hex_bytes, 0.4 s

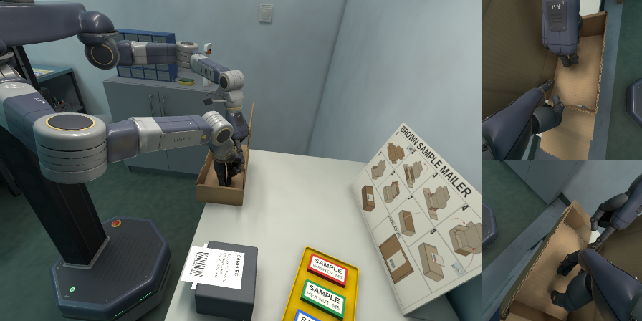R -23 497 588, 9 96 -26, 17 24 95, 35, tips 15 21 124, 23 69 124, 7 73 126, -10 40 66, -21 39 59. L -19 461 780, -26 91 31, -57 -41 71, 0, tips 31 -83 87, 27 -146 93, 5 -40 64, -10 -38 59, -21 -38 54. Base. Camera 1319, 3 56 83, 100 -6 0

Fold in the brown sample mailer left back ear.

8008008008008008007808008008008008137F47FA7F38068008008008008008007D199188B83F8067F5FFF80080080080C7E27D5800800800800800800800800800800800800
